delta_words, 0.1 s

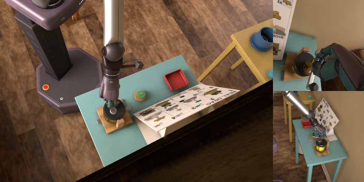R 10 893 305, -1 100 2, -5 2 -100, 17, tips 17 31 124, 23 63 125, 6 63 124, -10 43 56, -22 42 51. Base. Camera 1891, 11 93 36, 99 -12 0

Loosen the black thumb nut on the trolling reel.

R left 1 up 1 away 1 tipnear 1 ccw 22 tipright 1 close 14t499518494i498491497m501493498r500499500l500500500 B500500500
